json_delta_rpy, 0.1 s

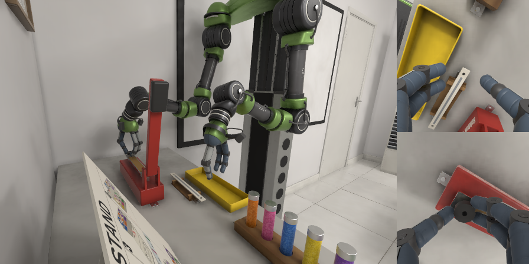R 577 -153 899, -1 0 -100, -59 81 0, 20, tips 0 -19 145, 12 18 146, -12 19 147. L 422 236 928, 0 0 -100, 92 39 0, 42, tips 0 30 146, 12 -29 147, -12 -29 147. Base. Camera 764 662 1176, -53 -81 -23, -84 54 2

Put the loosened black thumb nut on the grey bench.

{"right": {"position": {"x": 0.9, "y": -0.4, "z": 1.7}, "rotation": {"roll": 0.0, "pitch": 0.1, "yaw": 0.4}, "grip": 0.02, "thumb": {"thumb_x": 0.0, "thumb_y": 3.4, "thumb_z": -1.6}, "index": {"index_x": 0.0, "index_y": -1.3, "index_z": -0.5}, "middle": {"middle_x": 0.0, "middle_y": -2.2, "middle_z": -1.4}}}
